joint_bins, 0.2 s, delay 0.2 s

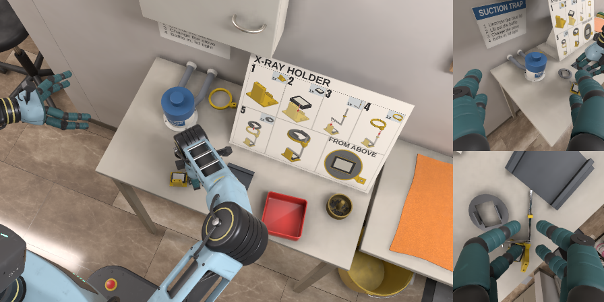R joints 115 19 -135 91 -65 57 12, 502 -116 62, 3 -3 -100, -73 -68 0, 19, tips 19 -17 131, 19 17 131, -19 17 131, -19 -17 131. L joints 45 99 -46 140 -107 21 -67, 472 207 255, 74 -52 -43, -58 -82 0, 112, tips 19 66 131, 19 -66 131, -19 -66 131, -19 66 131. Torso joints 722. Base. Camera 154 -375 1252, 34 18 -92, 46 -89 0

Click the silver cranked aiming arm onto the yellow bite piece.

127 128 129 128 127 128 128 42 128 128 128 128 128 128 128 128 128 128 128 128 128 128 128 128 127 128 128 255 128 128 128 128 128 128 128 128 128 128 128 128 128 128 128 128
